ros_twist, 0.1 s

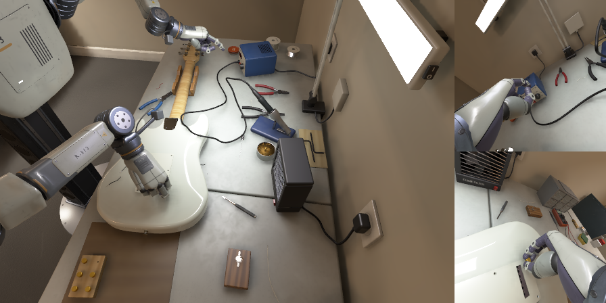R 505 -120 81, 0 2 -100, 86 -51 -1, 2, tips 14 37 125, 24 52 125, 6 57 125, -10 43 56, -22 42 51. L 429 465 137, 32 20 -93, -79 -48 -37, 0, tips 33 -78 94, 29 -110 121, 5 -40 64, -10 -37 59, -22 -37 54. Base. Camera 791 -405 716, -19 58 -79, 95 31 0

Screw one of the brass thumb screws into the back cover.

right_twist: {linear: {x: 0.000, y: 0.000, z: 0.000}, angular: {x: 0.00, y: 0.00, z: -1.91}}
right_gripper: {position: 0.000}
right_thumb: {thumb_x: 0.000, thumb_y: 0.000, thumb_z: 0.000}
right_index: {index_x: 0.000, index_y: 0.000, index_z: 0.000}
right_middle: {middle_x: 0.000, middle_y: 0.000, middle_z: 0.000}
right_ring: {ring_x: 0.000, ring_y: 0.000, ring_z: 0.000}
right_little: {little_x: 0.000, little_y: 0.000, little_z: 0.000}
left_twist: {linear: {x: 0.000, y: 0.000, z: 0.000}, angular: {x: 0.00, y: 0.00, z: 0.00}}
left_gripper: {position: 0.000}
left_thumb: {thumb_x: 0.000, thumb_y: 0.000, thumb_z: 0.000}
left_index: {index_x: 0.000, index_y: 0.000, index_z: 0.000}
left_middle: {middle_x: 0.000, middle_y: 0.000, middle_z: 0.000}
left_ring: {ring_x: 0.000, ring_y: 0.000, ring_z: 0.000}
left_little: {little_x: 0.000, little_y: 0.000, little_z: 0.000}
cmd_vel: {linear: {x: 0.000, y: 0.000}, angular: {z: 0.00}}
